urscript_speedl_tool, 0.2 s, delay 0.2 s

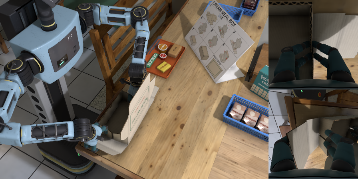R -150 1054 615, 16 92 36, 41 -40 82, 61, tips 19 -39 131, 19 38 131, -19 38 131, -19 -39 131. L 20 1102 868, 1 100 0, 46 0 89, 0, tips 18 1 127, 19 -12 127, -19 -8 126, -19 6 125. Base. Camera 1139, 1 76 65, 100 -1 0

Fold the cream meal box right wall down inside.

speedl(in_tool([-0.001, 0.059, -0.048, -0.30, 0.02, -0.01]), a=5) # right
rq_move(120) # right
set_thumb([0.000, 0.000, 0.000]) # right
set_index([0.000, 0.000, 0.000]) # right
set_middle([0.000, 0.000, 0.000]) # right
set_ring([0.000, 0.000, 0.000]) # right
speedl(in_tool([-0.001, 0.002, 0.001, 0.00, 0.00, 0.00]), a=5) # left
rq_move(255) # left
set_thumb([0.000, 0.000, 0.000]) # left
set_index([0.000, 0.000, 0.000]) # left
set_middle([0.000, 0.000, 0.000]) # left
set_ring([0.000, 0.000, 0.000]) # left
set_base([0.000, 0.000, 0.00])
